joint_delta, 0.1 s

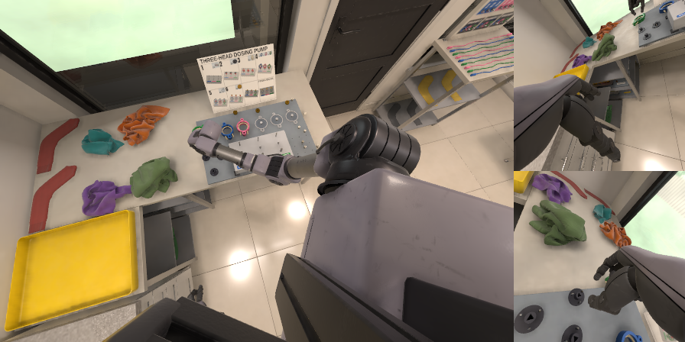R joints 16 6 77 7 -56 -1, 573 -318 935, -1 0 -100, 100 -1 -1, 17, tips 15 24 124, 22 68 126, 5 44 75, -11 40 66, -27 37 60. L joints -39 2 143 13 -69 -19, 250 240 1022, 0 0 -100, -94 34 0, 96, tips 15 12 123, 26 -105 124, 5 -106 125, -16 -106 122, -40 -102 103. Torso joints 647. Base. Camera 177 -49 1732, 10 -30 -95, -94 -33 0

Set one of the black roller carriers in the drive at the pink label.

R525494378503599484501t500500500i500501499m500500500r500500499l500501500 B500500500
